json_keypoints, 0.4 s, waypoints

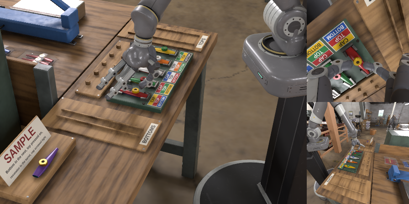R 535 -97 30, 16 4 -99, 93 31 17, 27, tips 0 -26 158, 30 123 159, 0 24 160, -30 125 157. Base. Camera 790 1213 976, -19 -78 -60, -97 23 1
{"arm": {"points": [515.4, -101.9, 148.1, 513.1, -103.9, 25.9, 557.0, -89.2, 33.8], "thumb": [0.0, -26.2, 157.7], "index": [30.3, 122.7, 158.8], "middle": [0.0, 24.0, 160.1], "ring": [-30.3, 124.6, 156.7]}, "base": [0.0, 0.0, 0.000]}

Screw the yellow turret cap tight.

{"arm": {"points": [526.4, -113.2, 147.1, 525.5, -116.0, 24.9, 543.7, -73.6, 32.7], "thumb": [0.0, -26.2, 157.8], "index": [30.3, 125.2, 156.4], "middle": [0.0, 23.4, 160.0], "ring": [-30.3, 124.0, 157.4]}}
